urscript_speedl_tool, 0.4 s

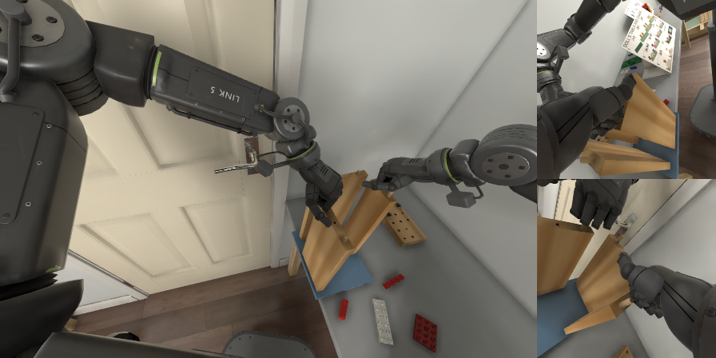R 264 348 282, -1 100 3, -66 -3 75, 0, tips 62 72 57, 17 35 53, 5 33 56, -8 32 49, -17 32 46. L 106 349 239, 3 100 0, -85 2 53, 0, tips 61 -72 58, 17 -35 53, 4 -33 53, -8 -31 49, -18 -31 46. Base. Camera 1399, 0 73 68, 100 0 0

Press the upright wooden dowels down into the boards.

speedl(in_tool([0.000, 0.001, 0.000, 0.00, 0.00, 0.00]), a=5) # right
rq_move(255) # right
set_thumb([0.000, 0.000, 0.000]) # right
set_index([0.000, 0.000, 0.000]) # right
set_middle([-0.005, 0.006, -0.015]) # right
set_ring([0.000, 0.000, 0.000]) # right
set_little([0.000, 0.000, 0.000]) # right
speedl(in_tool([0.000, 0.001, 0.001, 0.00, 0.00, 0.00]), a=5) # left
rq_move(255) # left
set_thumb([0.000, 0.000, 0.000]) # left
set_index([0.000, 0.000, 0.000]) # left
set_middle([0.001, -0.003, 0.001]) # left
set_ring([0.000, 0.000, 0.000]) # left
set_little([0.000, 0.000, 0.000]) # left
set_base([0.000, 0.000, 0.000])
